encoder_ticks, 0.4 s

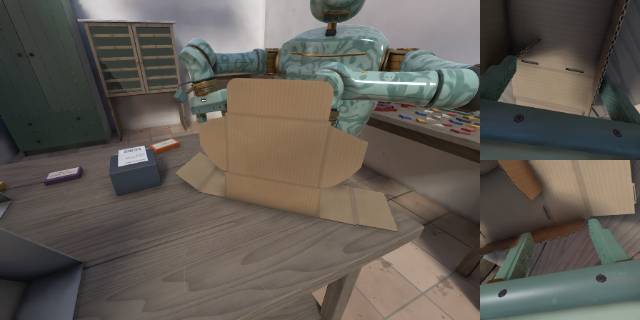R joints 107 32 -83 78 134 -107 74, 618 -146 128, -3 24 -97, 10 -96 -24, 70. L joints 104 31 -88 103 113 -108 25, 561 118 73, 17 2 -98, -97 -15 -17, 104. Torso joints 170. Base. Camera 1064 239 365, -72 -50 -48, -57 82 -1
3270,2408,1108,2930,3572,826,2894,70,3231,2401,1049,3216,3328,816,2331,104,170,0,0,2048

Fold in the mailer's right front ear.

3217,2433,1158,2934,3575,896,2836,70,3220,2396,1048,3193,3347,818,2309,103,170,0,0,2048
